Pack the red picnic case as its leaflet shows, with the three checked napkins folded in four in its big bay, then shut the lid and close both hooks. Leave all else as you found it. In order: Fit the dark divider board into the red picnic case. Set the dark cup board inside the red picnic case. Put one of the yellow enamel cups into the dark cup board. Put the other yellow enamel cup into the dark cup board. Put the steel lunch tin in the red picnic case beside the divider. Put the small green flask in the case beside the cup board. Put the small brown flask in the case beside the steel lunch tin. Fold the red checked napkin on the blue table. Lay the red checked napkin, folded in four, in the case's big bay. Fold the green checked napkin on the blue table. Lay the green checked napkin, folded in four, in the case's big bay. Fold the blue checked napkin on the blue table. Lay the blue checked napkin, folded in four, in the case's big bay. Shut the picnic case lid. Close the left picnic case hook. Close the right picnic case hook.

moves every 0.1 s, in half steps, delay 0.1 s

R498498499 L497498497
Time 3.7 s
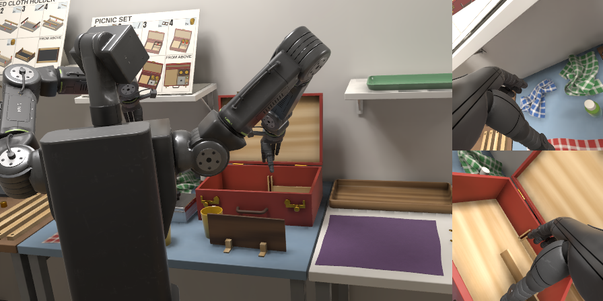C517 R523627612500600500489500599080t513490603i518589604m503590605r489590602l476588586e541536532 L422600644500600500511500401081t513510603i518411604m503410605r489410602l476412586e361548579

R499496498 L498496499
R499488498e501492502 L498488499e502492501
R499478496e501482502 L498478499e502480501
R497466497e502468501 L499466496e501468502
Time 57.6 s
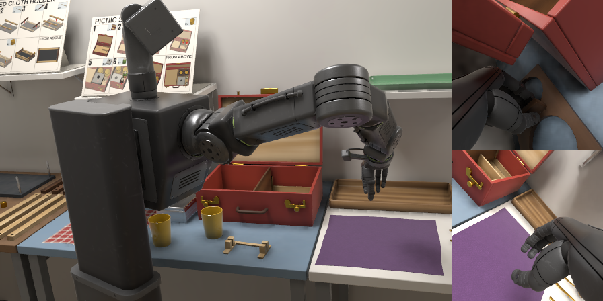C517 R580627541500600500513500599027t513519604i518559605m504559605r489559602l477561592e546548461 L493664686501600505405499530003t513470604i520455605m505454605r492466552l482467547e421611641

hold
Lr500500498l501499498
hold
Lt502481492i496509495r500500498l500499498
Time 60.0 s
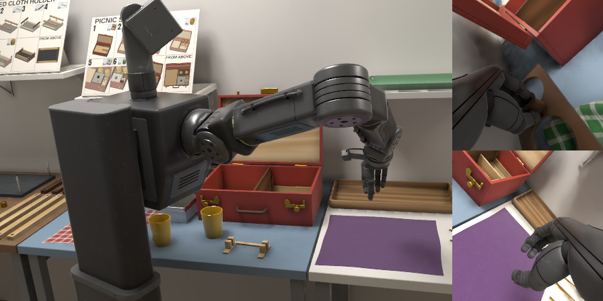C517 R580627541500600500513500599027t513519604i518559605m504559605r489559602l477561592e546548461 L466648695501600505405499530003t514470604i521455605m506455605r492465547l482465543e398600646

hold
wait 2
L496494493
L493488483
L488478464
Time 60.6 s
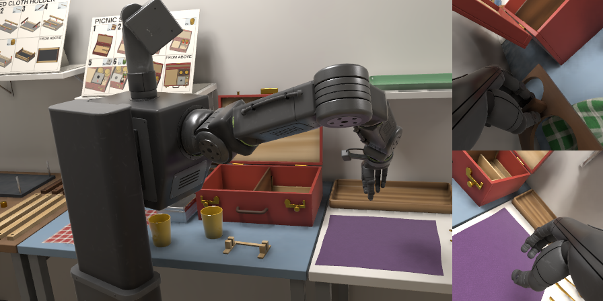C517 R580627541500600500513500599027t513519604i518559605m504559605r489559602l477561592e546548461 L466648695501600505405499530003t514470604i521455605m506455605r492465547l482465543e396600646

L481468447
L475462428502500499500
L471460413
L468468401504500499500
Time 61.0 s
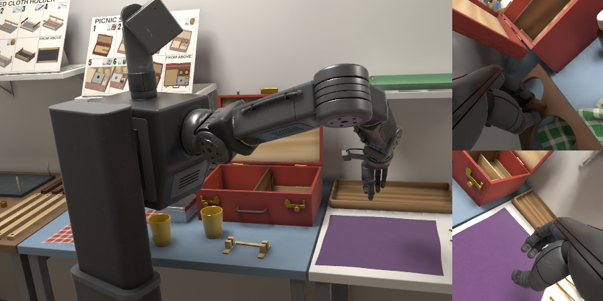C517 R580627541500600500513500599027t513519604i518559605m504559605r489559602l477561592e546548461 L463643687501600506405499530003t514470604i521455605m506455605r492465547l482465543e386598644

L466478393506500498500
L465488389507500496500
L464494388507500496500
L464496388507502496500
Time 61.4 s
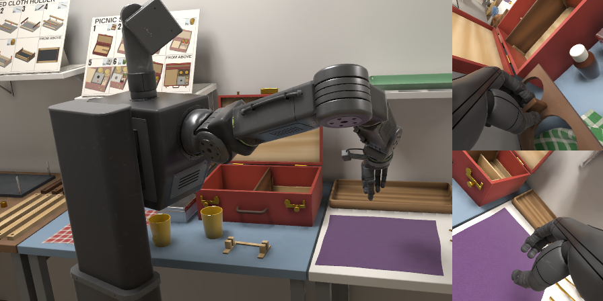C517 R580627541500600500513500599027t513519604i518559605m504559605r489559602l477561592e546548461 L458640672502600510405499530003t514470604i521455605m506455605r492465547l482465543e371593638

L466498387507502496500
L472494387507502496500
L483490390508500498500
L511478399
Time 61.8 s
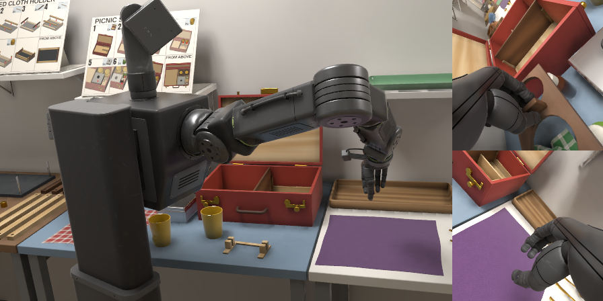C517 R580627541500600500513500599027t513519604i518559605m504559605r489559602l477561592e546548461 L454639655504599515405499530003t514470604i521455605m506455605r492465547l482465543e361586633

L539468412
L567464429e541532528
L584466443
L599476453498502499500t506477491i498504498m499504498r500499500
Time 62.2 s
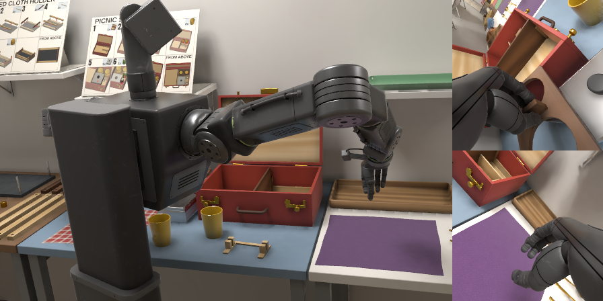C517 R580626541500600500513500599027t513519604i518559605m504559605r489559602l477561592e547548461 L459635643504599517405498530003t510475605i519460604m506458603r492465547l482465543e364588635

L611486460t506475491i499503498m499504498
L617494471498500501500t506477492i498507497m499508496
L612496479496500499500t503480493i497513494m499511494
L607498482
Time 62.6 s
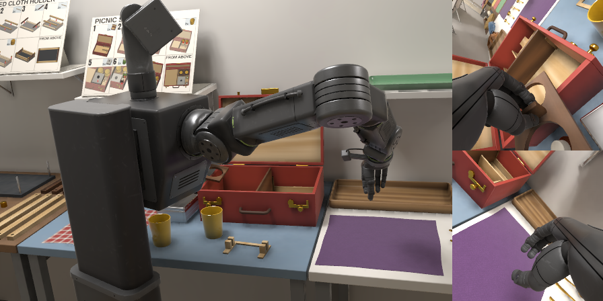C517 R580627541500600500513500599027t513519604i518559605m504559605r489559602l477561592e546548461 L476633637503599515405499530003t509472604i519458604m507456604r492464547l482465543e381598642

L608498484496500499500t504480493i497511495
L610498483
L612498483498500501500t505477492i497508496
L610498483498500501500
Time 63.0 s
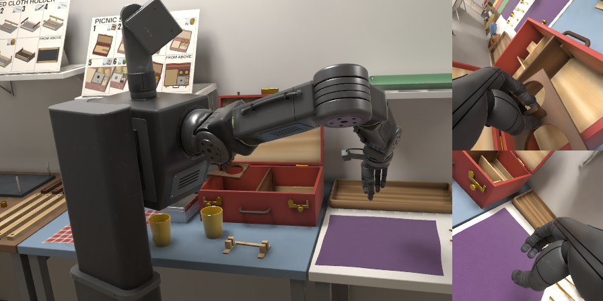C517 R580627541500600500513500599027t513519604i518559605m504559605r489559602l477561592e546548461 L492633635503599513405499530002t508475605i520461603m502459603r492464547l482465543e400604645

L610498483498500501500
L608498484t504477492i500509496
L608500486498500499500
L609502490496500499500t503478492
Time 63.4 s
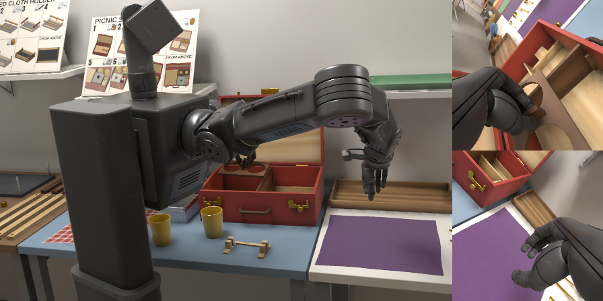C517 R580627541500600500513500599027t513519604i518559605m504559605r489559602l477561592e546547461 L510633632502599511405499530003t508475605i518460604m502459603r492464547l482465543e418606644

L609504494
L607508503494500500500t502477492m502510494
L605514512494500502500
L597516518494500502500
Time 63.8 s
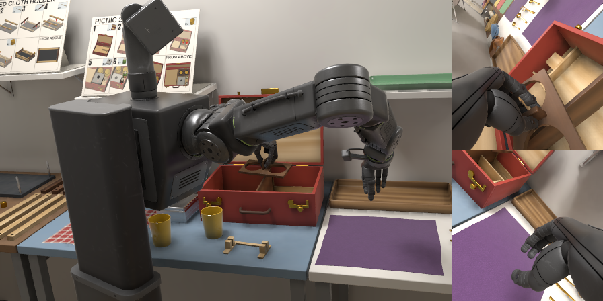C517 R580627541500600500513500599027t513519604i518559605m504559605r489559602l477561592e546547461 L527634631502600508405499531002t506475605i520462603m504458603r492464547l482465543e434606641

L587516521i497505497m499508496
L566512519496498499500
L546508514t506478493m500510494
L524504510i499508496m502512492
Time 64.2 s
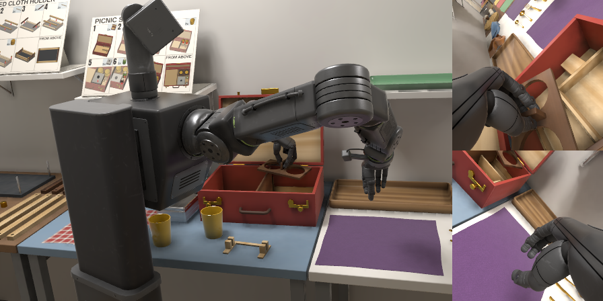C517 R580627541500600500513500599027t513519604i518559605m504559605r489559602l477561592e546547461 L540637634500600505405498531002t505474604i518461603m501458604r492464547l482465543e446604636

hold
Lt503478493m500510494
Lm499508496
hold
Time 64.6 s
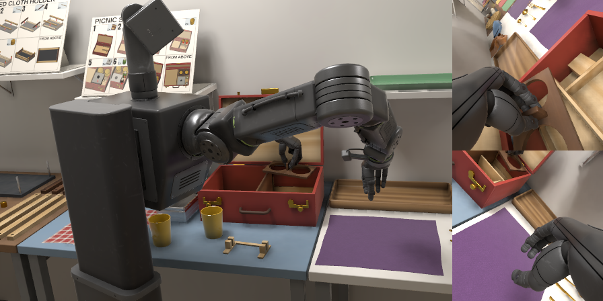C517 R580627541500600500513500599027t513519604i518559605m504559605r489559602l477561592e546547461 L543637635501600505405499530002t507475605i521462603m506459603r492464547l482465543e447603635

hold
Li495508495m498507496
hold
L496498501
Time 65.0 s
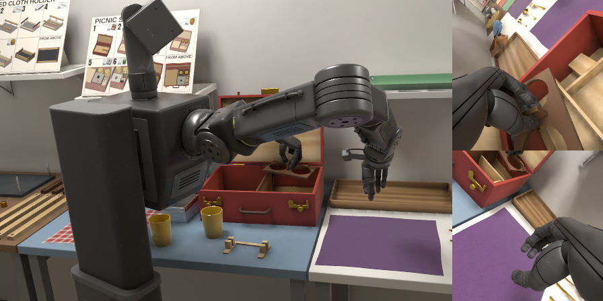C517 R580627541500600500513500599027t513519604i518559605m504559605r489559602l477561592e546547461 L543637635501600505405499530002t507474605i521462603m507458604r492464547l482465543e447603635

L497498503
hold
hold
hold
hold
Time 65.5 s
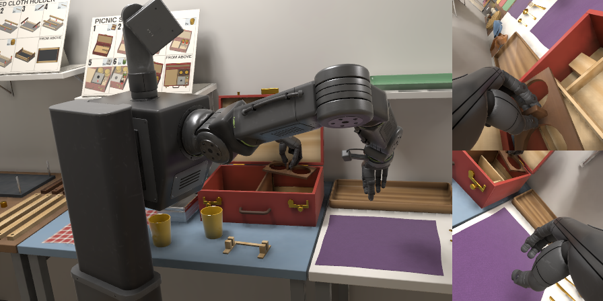C517 R580627541500600500513500599027t513519604i518559605m504559605r489559602l477561592e546547461 L543637635501600505405499530002t507474605i521461603m507458604r492464547l482465543e447603635

L498498499499498498500
L498496499499494496500t503480493i495510495m497508495
L499494496497488497500
L501494496496484495500m498509494
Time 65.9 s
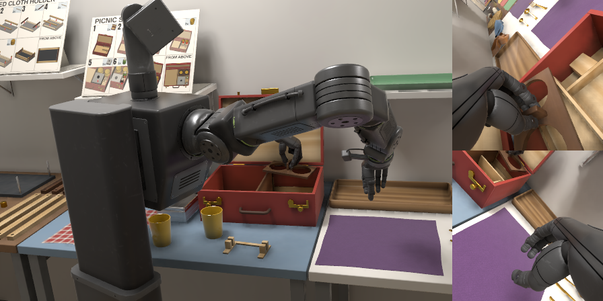C517 R580627541500600500513500599027t513519604i518559605m504559605r489559602l477561592e546547461 L543637635502600504404500527002t506474605i518461604m503458604r492464547l482465543e447604635

L503494495496480495500i498509495m500512492
L505496496496478493500
L508498498496478493500t505479493i498508496m500511494
L509502502496480493500t505478493m499509495e499504498
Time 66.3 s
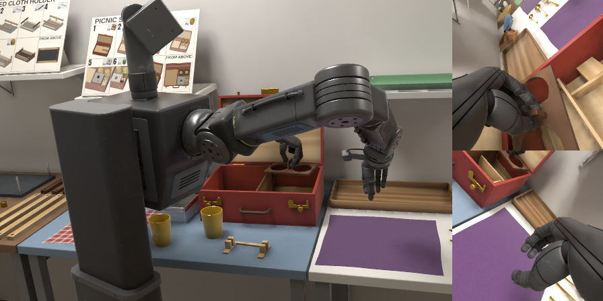C517 R580627541500600500513500599027t513519604i518559605m504559605r489559602l477561592e546547461 L544636634504600503401504516001t506475605i520463602m505458603r492464547l482465543e446605635

L509502502496482495500e501500498
L505502503497486497500i496507496m500511493
L502500501497490497500m501512492
hold
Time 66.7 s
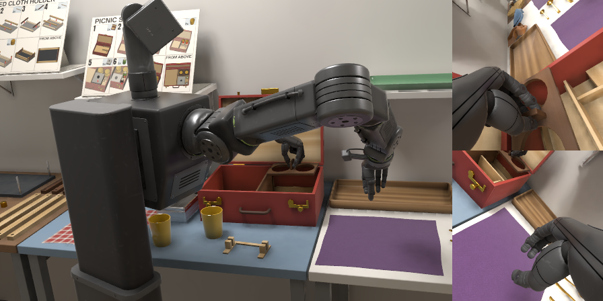C517 R580627541500600500513500599027t513519604i518559605m504559605r489559602l477561592e546547461 L545637635506600501400506508002t505475605i519463603m504458603r492464547l482465543e446605635

L500500500499496498500m500511494
Lm499509495
hold
hold
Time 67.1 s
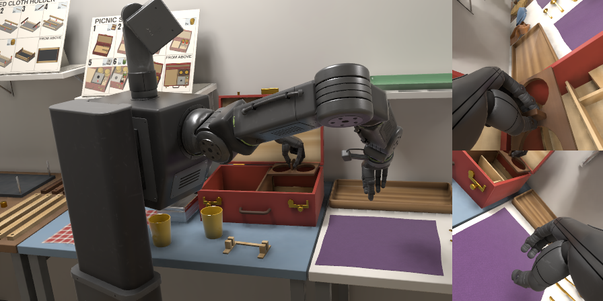C517 R580627541500600500513500599027t513519604i518559605m504559605r489559602l477561592e546547461 L546637635507600501400507506001t505475605i518463603m505458603r492464547l482465543e446605635

hold
hold
L496498499499498502500
L496500499499496502500
L498500499499492504500
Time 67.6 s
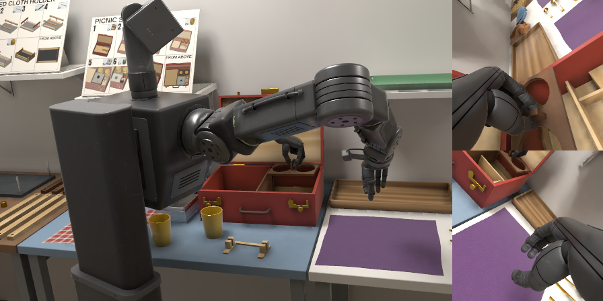C517 R580627541500600500513500599027t513519604i518559605m504559605r489559602l477561592e546547461 L546637635506600501400506505001t505474605i518463603m506458603r492464547l482465543e446605635

L497502497497490505500
L497502497498488507500
L497504497498488507500t507479493i498507496m498510494
L497504497498490507500
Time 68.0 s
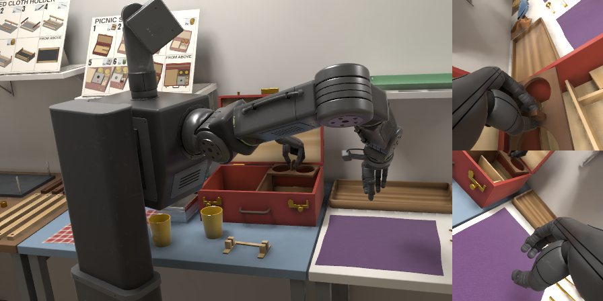C517 R580627541500600500513500599027t513519604i518559605m504559605r489559602l477561592e546547461 L546638635503600500400503500001t505474604i518463603m506458603r492464547l482465543e447605634

L498502499499492504500
L498500499499494502500
hold
Lt508479494i499506497
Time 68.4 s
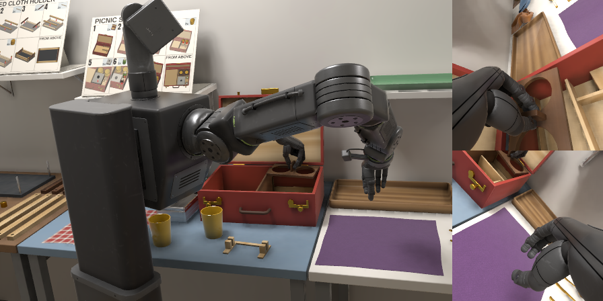C517 R580627541500600500513500599027t513519604i518559605m504559605r489559602l477561592e546547461 L546638634500600499400500496001t505474604i518463603m507458603r492464547l482465543e448605634

hold
hold
L498498499500498500500t508481495i496506496m498507496
L497498497500496500500t508483495
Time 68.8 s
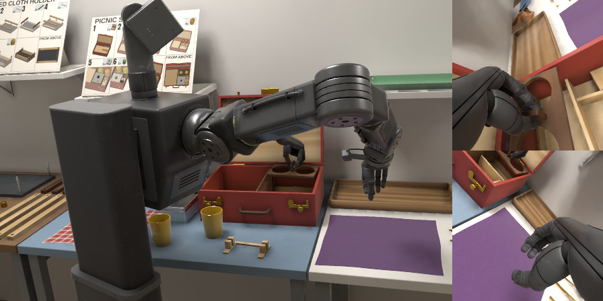C517 R580627541500600500513500599027t513519604i518559605m504559605r489559602l477561592e546547461 L546638634500600499400500495001t506474605i520463603m507458603r492464547l482465543e448605634

L495496497498492499500t508484496i496505497
L495496495497488497500t508485496
L495496497497488497500i498504498
L495496497498490499500t507485496i502502499
